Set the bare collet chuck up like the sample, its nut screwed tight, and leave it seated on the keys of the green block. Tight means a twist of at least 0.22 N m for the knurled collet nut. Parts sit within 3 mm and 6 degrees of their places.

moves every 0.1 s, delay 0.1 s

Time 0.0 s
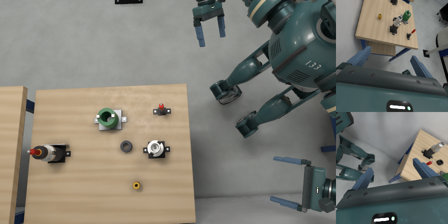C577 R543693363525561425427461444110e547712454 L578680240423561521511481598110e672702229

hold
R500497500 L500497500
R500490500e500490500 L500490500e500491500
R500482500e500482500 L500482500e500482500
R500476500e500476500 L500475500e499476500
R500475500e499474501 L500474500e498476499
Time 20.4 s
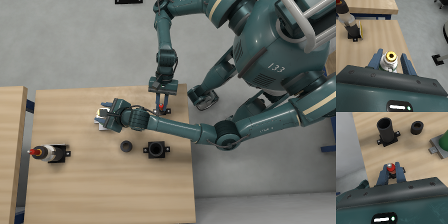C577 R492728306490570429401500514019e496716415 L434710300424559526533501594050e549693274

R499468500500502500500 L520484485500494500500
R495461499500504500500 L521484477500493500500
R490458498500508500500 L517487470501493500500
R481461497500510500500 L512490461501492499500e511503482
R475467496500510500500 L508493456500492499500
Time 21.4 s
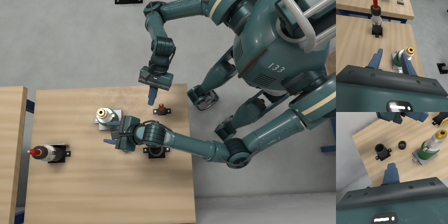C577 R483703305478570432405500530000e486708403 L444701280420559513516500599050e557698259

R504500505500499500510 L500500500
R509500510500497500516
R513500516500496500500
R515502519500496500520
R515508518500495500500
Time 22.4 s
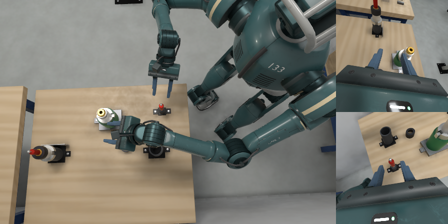C577 R493714316489570429401500516046e494709421 L444701280420559513516500599050e557698259

R501510501
hold
hold
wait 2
R500503496500499500497
R499507492500499500494
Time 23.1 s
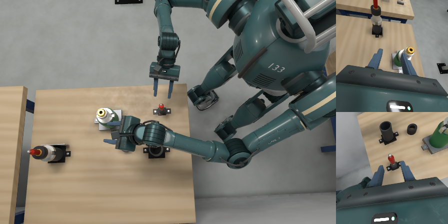C577 R494718316489570429401500515046e496709424 L444701280420559513516500599050e557698259

R498512488
R498515485501500500495
R499517484
R499517484
R499514487
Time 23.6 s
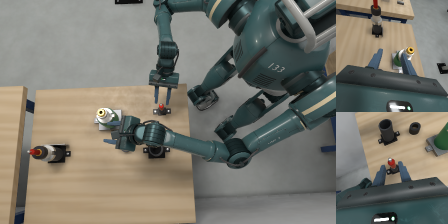C577 R493724310490570430401500514035e496714418 L444701280420559513516500599050e557698259

R499509491
R500504495
R500502498500500499497
R500500500500500499497
R500500500500500500466
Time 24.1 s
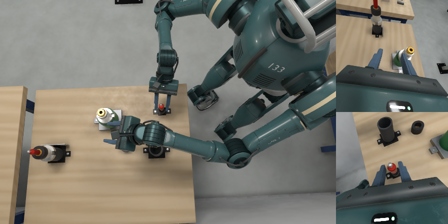C577 R492729306490571430401500514034e497717414 L444701280420559513516500599050e557698259

hold
R500500500
hold
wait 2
R500493500 L500500495500499500500
R500484500 L499499488500498500500
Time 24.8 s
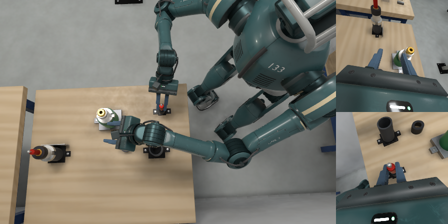C577 R492728306490571430401500514019e497717414 L444701280420559513516500599050e557698259

R499472500500501500500 L499498477500496499500
R498463499500503500500 L498498467500494498500
R493458498500506500500 L498497458500492498500
R486458498500509500500 L498497452500491498500
R475463496500511500500 L498496450500490498500
